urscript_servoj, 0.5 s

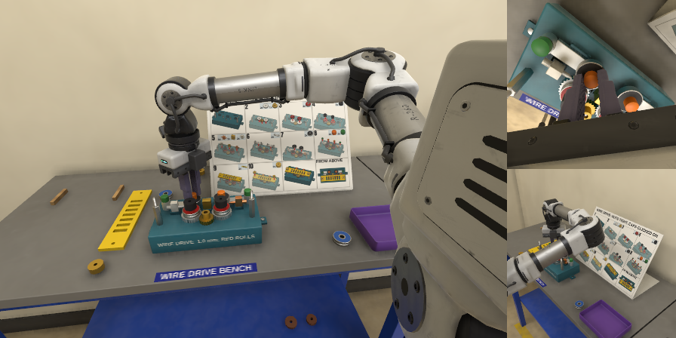R joints 19 107 -92 105 -74 84 35, 643 277 89, 1 0 -100, 77 -64 1, 17. Torso joints 605. Base. Camera 143 184 412, 88 -9 -47, -11 -99 -1
servoj([0.3262, 1.8659, -1.5975, 1.8314, -1.2977, 1.4747, 0.6094])
rq_move(216)
set_torso([0.605])
set_base([0.000, 0.000, 0.0000])

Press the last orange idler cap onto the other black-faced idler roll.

servoj([0.3232, 1.8592, -1.6086, 1.8297, -1.3061, 1.4677, 0.6082])
rq_move(255)
set_base([0.000, 0.000, -0.0001])
